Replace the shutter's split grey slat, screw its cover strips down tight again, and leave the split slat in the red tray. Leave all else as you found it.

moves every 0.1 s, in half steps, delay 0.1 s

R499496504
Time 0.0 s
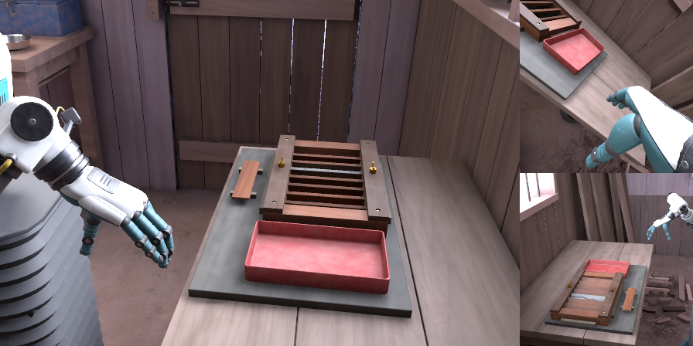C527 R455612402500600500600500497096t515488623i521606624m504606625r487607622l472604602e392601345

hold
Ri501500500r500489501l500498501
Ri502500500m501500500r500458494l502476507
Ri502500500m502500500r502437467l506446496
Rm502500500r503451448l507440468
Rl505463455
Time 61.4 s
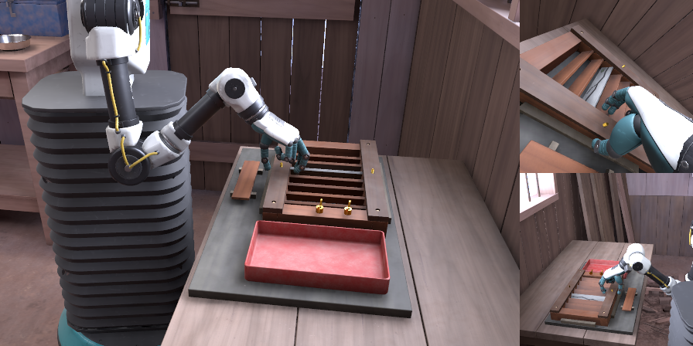C527 R516634517502600499599497488054t515512624i524581625m507581625r490540566l478539559e427633520

Rt500505500i500495500m500495500
Rt500504500i500495500m500495500
Rt500504500i500495500m500495500
Rt500504500i500495500m500495500
Rt500499500i500495500m500495500
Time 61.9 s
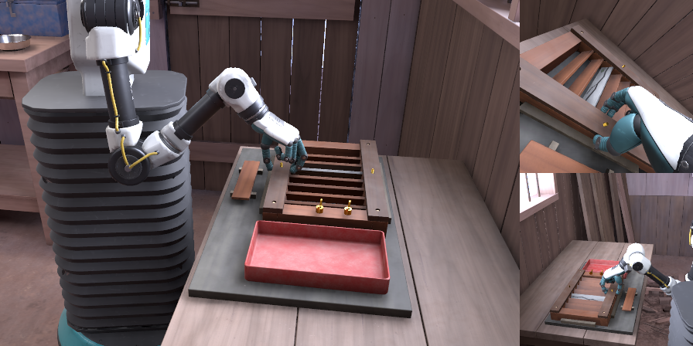C527 R516634517502600500599498488039t515518625i524572625m507572625r490540566l478539559e427633520

Rt500501500i499500500m499500500
Rt500509499i499498500m500497499r500500499l501500500
Rt501518497i499495499m500495498r500500497l501500498
Rt501522495i499490498m500491497
Rr500500497l501500497
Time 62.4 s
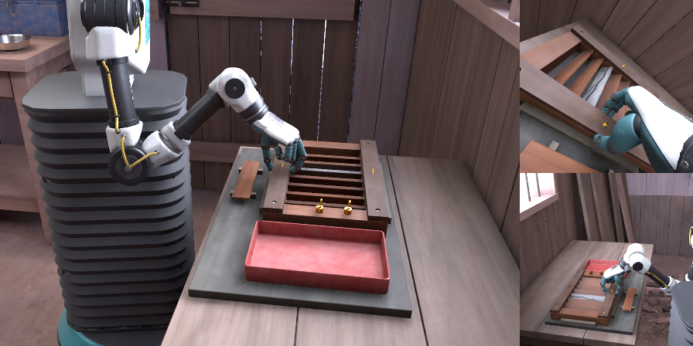C527 R516634517502600499599498488036t515520625i523571625m507571625r490540564l479539558e427633520

Rt501521495i499488497m499489497r500500497
Rl501501498
Ri499489497r500500497l500500498
Rl500500498
R500494502r500501497l500500498
R500490500
R500486502r500501498l500501498
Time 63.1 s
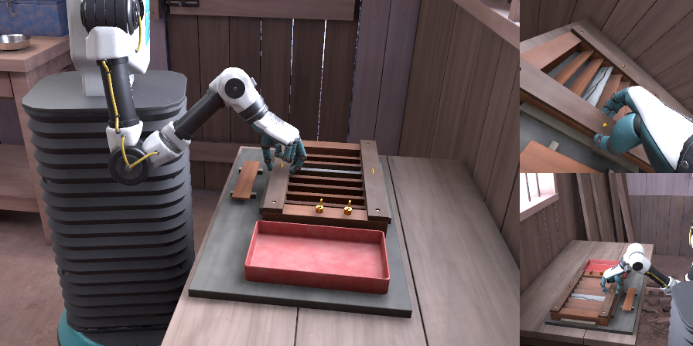C527 R516634517502600499599498488035t515520625i523570625m506570625r490540559l479540553e427633520

R499486504
R499484504
R498486500r500501499l500501499
R498486500
R499486504
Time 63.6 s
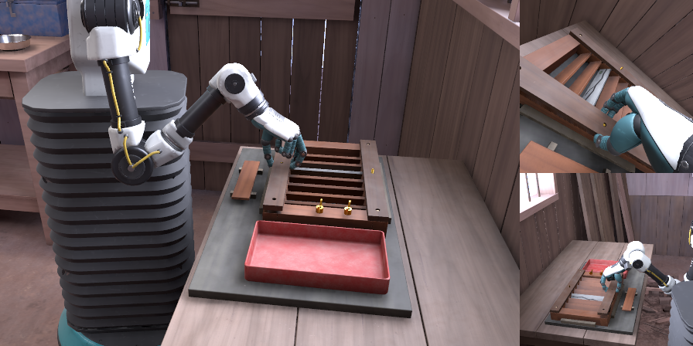C527 R516631517502600500599497488035t515520625i523570625m506570625r490542557l478541551e429633520

R499484504r499501499
R499480504
R500478502
R500476502
R498480501
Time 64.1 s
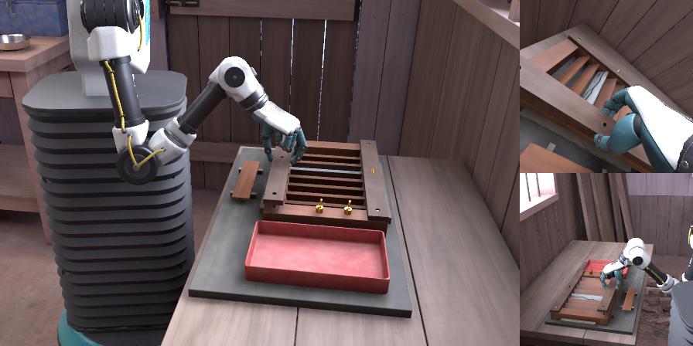C527 R516627517502600500599497488035t515520625i523570625m506570625r490542556l478542551e432633520

hold
R500494502
hold
hold
R516494502
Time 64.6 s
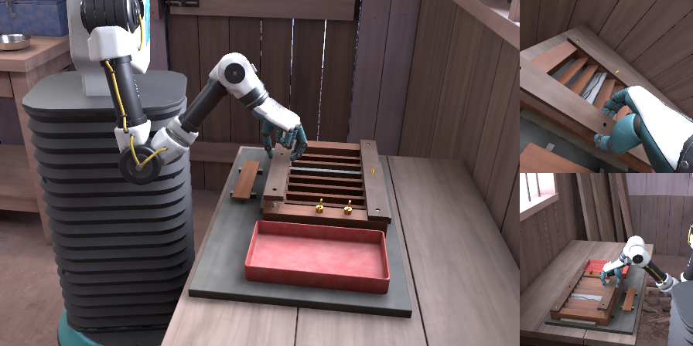C527 R516626517502600499599498488035t515520625i523570625m506570625r490542556l478542551e434632520

R535492498
R563488494
R584488493
R601486491
R605484492498500500500
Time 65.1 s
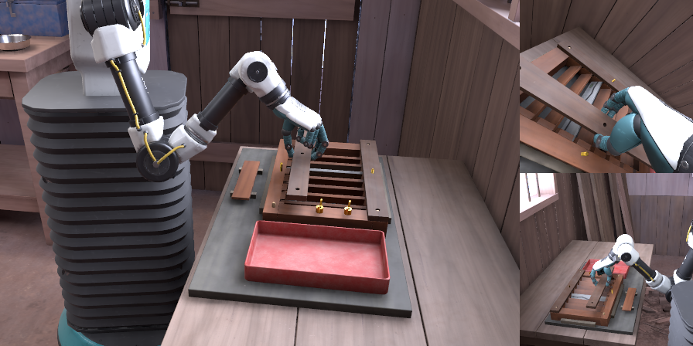C527 R530624515502600500599498488035t515520625i523570625m506570625r490542556l478542551e444630518

R607484490
R607486490
R605488490
R607490490
R607492490
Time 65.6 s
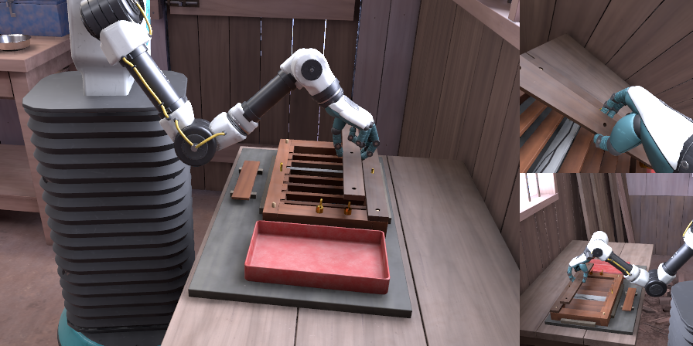C527 R558622512501600499599498488035t515520625i523570625m506570625r490542556l478542551e466620520

R607494490498500500500
R605496492
R603502491
R584524493
R565546495
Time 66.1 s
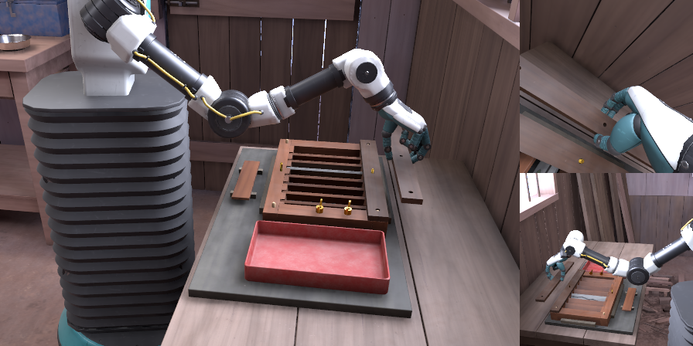C527 R585623509501600499599499488035t515520625i523570625m506570625r490542556l478542551e485604524

R535568498
R512572501
R499574504499500498500
R497564503
R497546503
